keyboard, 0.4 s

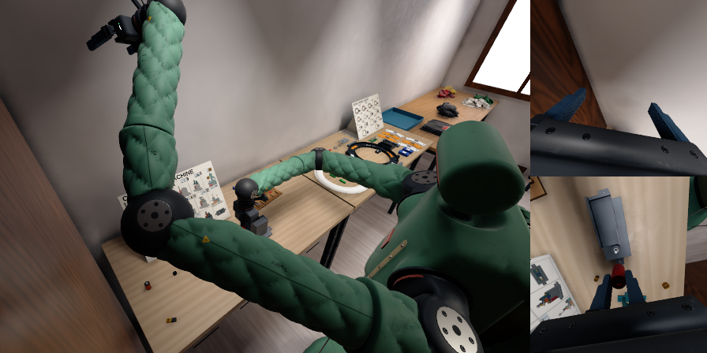R -34 825 729, -1 100 0, 68 0 -73, 24. L -407 161 764, -85 46 24, 38 24 89, 110. Base. Camera 950, 4 60 80, 100 -6 0

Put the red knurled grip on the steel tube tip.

R> d21 f17 w18 x8 L> w1
